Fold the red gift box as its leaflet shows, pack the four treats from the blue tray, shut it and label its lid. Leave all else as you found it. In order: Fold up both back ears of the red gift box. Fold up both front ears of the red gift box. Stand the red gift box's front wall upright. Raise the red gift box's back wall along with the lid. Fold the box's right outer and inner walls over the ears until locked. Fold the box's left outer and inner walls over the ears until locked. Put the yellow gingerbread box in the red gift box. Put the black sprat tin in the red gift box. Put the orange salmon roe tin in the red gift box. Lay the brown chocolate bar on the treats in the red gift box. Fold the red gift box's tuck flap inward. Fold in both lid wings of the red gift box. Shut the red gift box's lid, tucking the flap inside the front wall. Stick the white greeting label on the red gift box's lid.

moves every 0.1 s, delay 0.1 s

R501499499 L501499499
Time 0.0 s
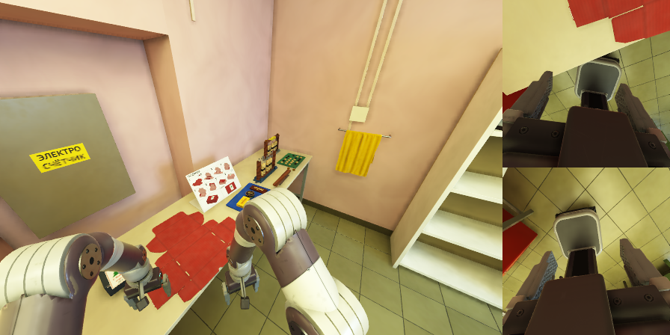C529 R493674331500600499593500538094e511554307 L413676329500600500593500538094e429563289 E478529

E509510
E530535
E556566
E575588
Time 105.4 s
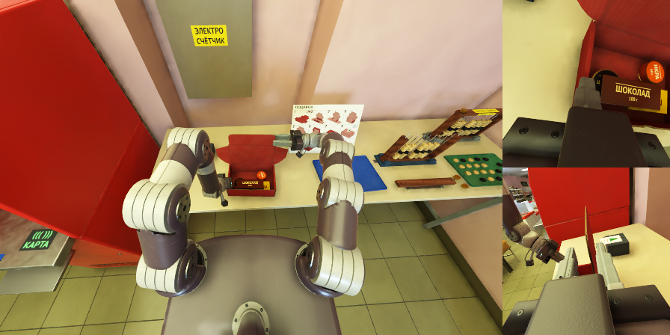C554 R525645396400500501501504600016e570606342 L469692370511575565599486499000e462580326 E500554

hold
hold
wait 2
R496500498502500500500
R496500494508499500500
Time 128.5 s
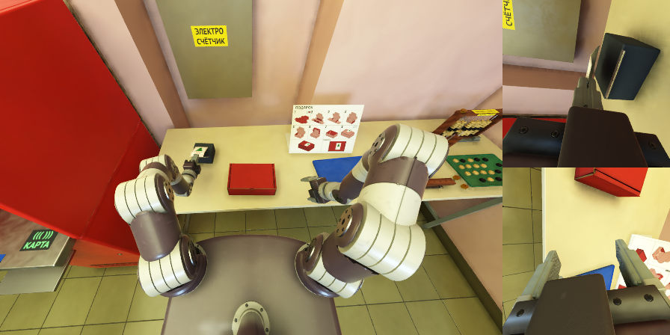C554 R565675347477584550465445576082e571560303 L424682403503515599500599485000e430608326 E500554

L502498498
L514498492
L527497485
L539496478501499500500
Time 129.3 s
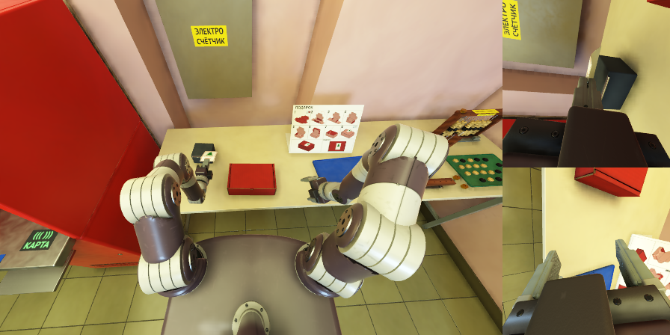C554 R565675347477584550465445576082e570560303 L443681393501514599500599486000e444604326 E500554

L548497477501500500500
L549497478501500500500
L549498479
L550499480
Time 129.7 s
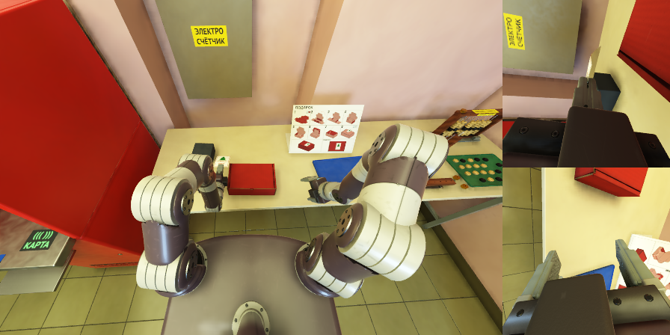C554 R565675347477584550465445576082e570560303 L463680383500514599500599486000e463603323 E500554

L550500482
R499499499 L551500484
L551501485
L550501485
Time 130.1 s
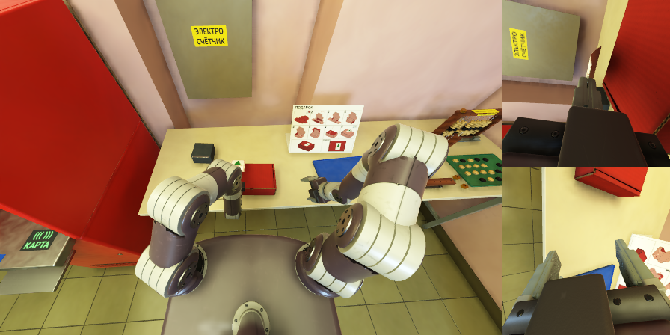C554 R565675347477584550465445576082e570560303 L484680376500514599500599486000e483603317 E500554

L546502486500500500500
L535507489
L523514492
L511518495
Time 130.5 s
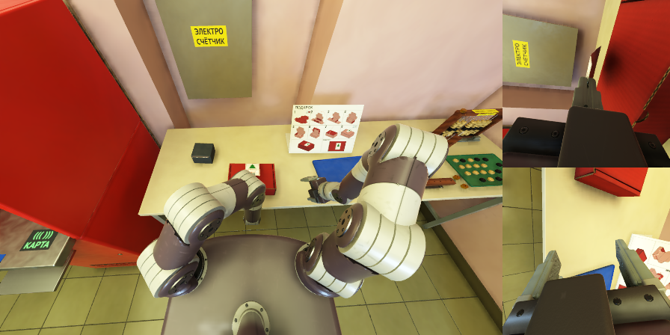C554 R565675347477584550465445576082e570560304 L503681371500514599500599486000e498606308 E500554

L502519496
L499518496
L499515495500500500514
hold
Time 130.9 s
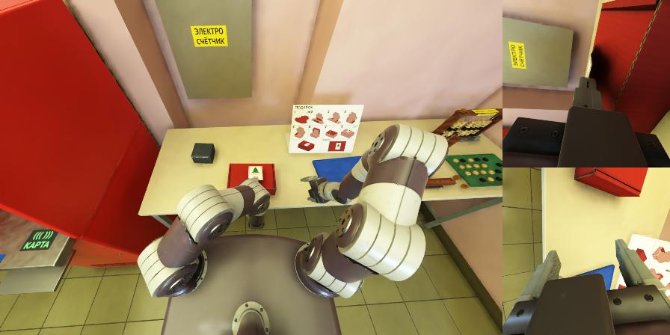C554 R565675347477584550465445576082e570560303 L506689370500513599500599487000e501614306 E500554

L499499498
L499495497
L499495495
L499496492
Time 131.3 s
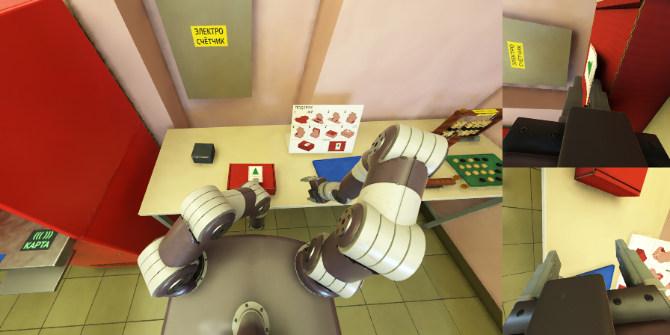C554 R565676347477584550465445576082e570560304 L506691369500514599500599486014e501615306 E500554

L499497489
L499497487
L498497487
L498498491
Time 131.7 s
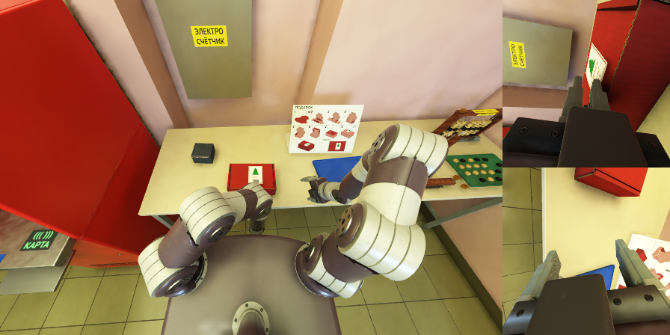C554 R565675347477584550465445576082e570560304 L506690365500514599500599486014e503613304 E500554

hold
hold
hold
hold
hold
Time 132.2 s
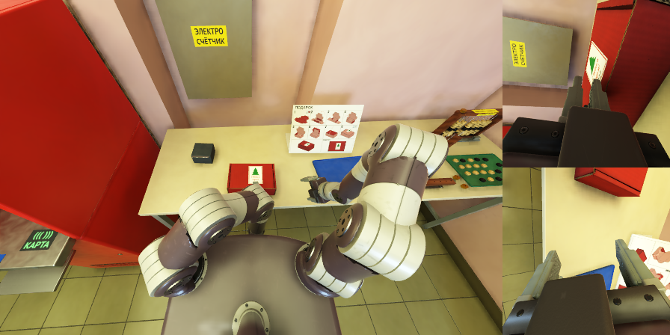C554 R565675347477584550465445576082e570560304 L506689363500514599500599486014e503613302 E500554

L499500498
hold
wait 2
L499497501495500500494
L499494503489500500500
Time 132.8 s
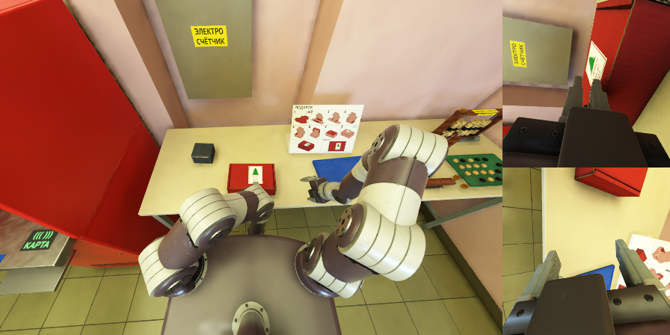C554 R565675347477584550465445576082e570560304 L506690363500514599500599486014e503613302 E500554

L499493505485500500500
L499494506483500500497
L499498510482500500500
L499503514482500500500
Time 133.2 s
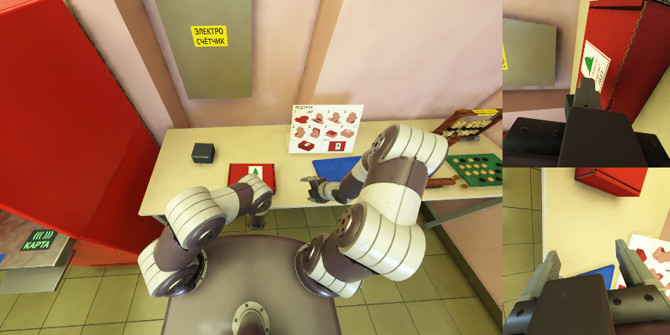C554 R565675347477584550465445576082e570560304 L506688365500532595499595468000e501601305 E500554

L499508513485500500500
L499511508488500500500
L499513503492500500500
L499512501495500500500
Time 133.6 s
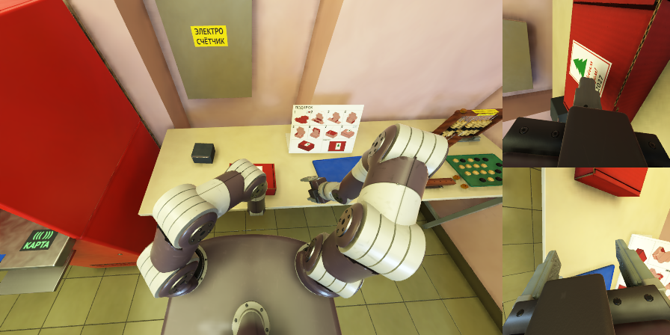C554 R565675347477584550465445576082e570560303 L506691370500552585500585448000e497593309 E500554

L499499504496500499500
L500485511494500499500
L500485525492500500500
L499492534492500500500
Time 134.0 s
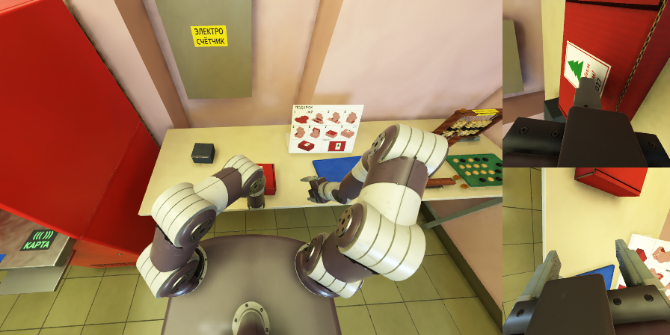C554 R565675347477584550465445576082e570560304 L506691373500559581500581441000e494590312 E500554

L499500531494500500500
L499505521496500500500
L499510509
L499510502
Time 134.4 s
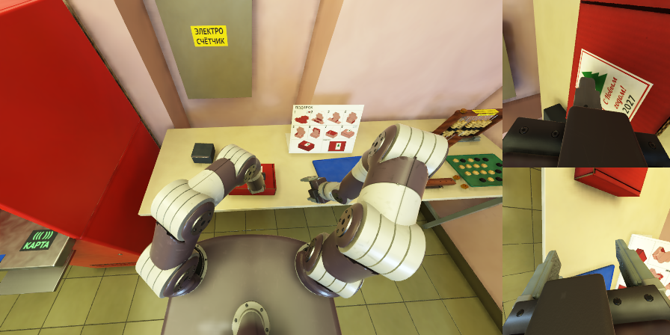C554 R565676347477584550465445576082e570560303 L506691384500566575500575434000e491589318 E500554

L496496496
L491479492500501500500
L479474484500503500500
L467478477500505500500
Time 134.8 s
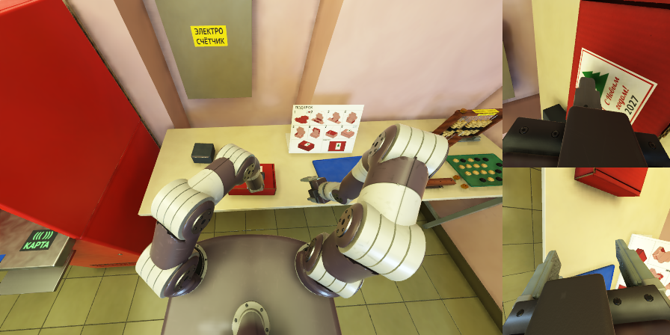C554 R565676347477584550465445576082e570560303 L504690384500566575499575434000e489587318 E500554

L460483474500506500500
L459486473500507500540
L459488472500507500540
L459488472500506500540
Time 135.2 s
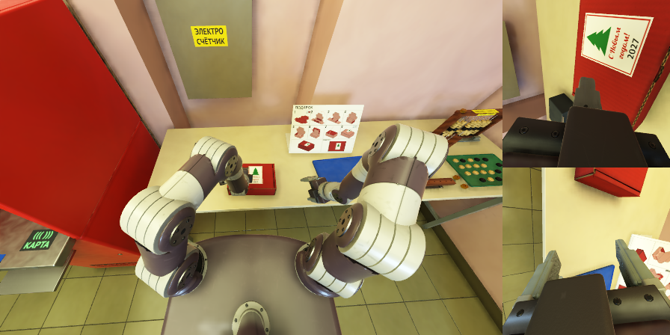C554 R565675347477584550465445576082e570560304 L490682374507567574494575434000e478577314 E500554

L458487472500506500540
L459487472500507500540e462486485
Re499500498 L461488473500506500540e462487486
L464489475500506500521
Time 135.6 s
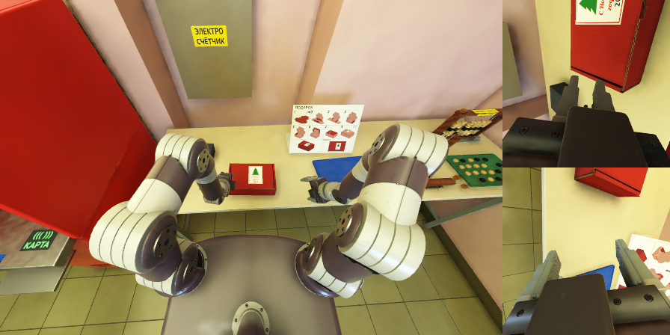C554 R565675347477584550465445576082e570560303 L473677363514567573487575435039e463570309 E500554

L471491480500505500500
L480494486500503500500
L490496492
L497498497
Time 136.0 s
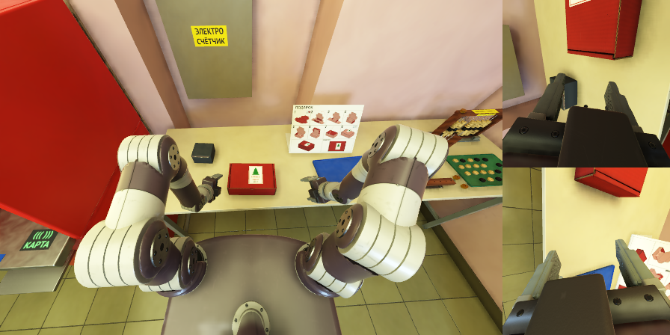C554 R565675347477584550465445576082e570560303 L462673355519567572483575436060e451566305 E500554

hold
hold
hold
hold
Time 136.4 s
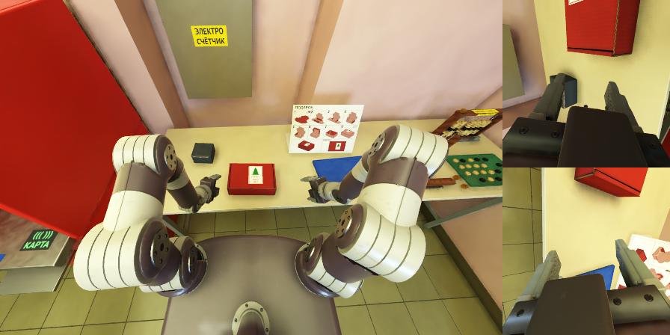C554 R565675347477584550465445576082e570560303 L461673354519567572483574436060e450566305 E500554

hold
hold
hold
hold
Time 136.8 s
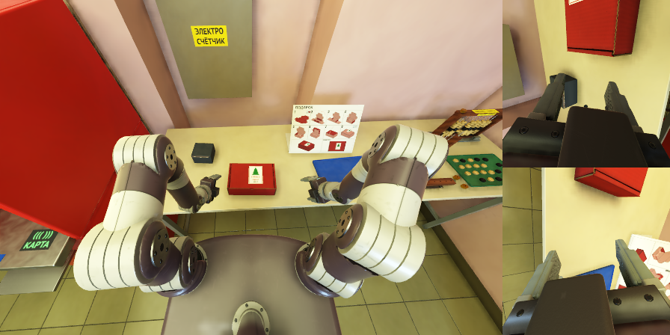C554 R565675347477584550465445576082e570560303 L461673354519567572483574436060e450566305 E500554

hold
hold
hold
hold
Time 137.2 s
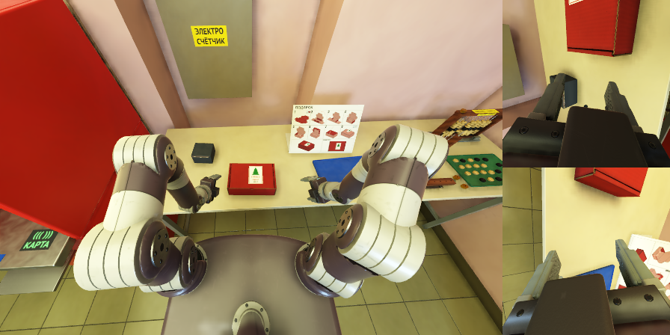C554 R565675347477584550465445576082e570560303 L461673354519567572483574436060e450566305 E500554

done
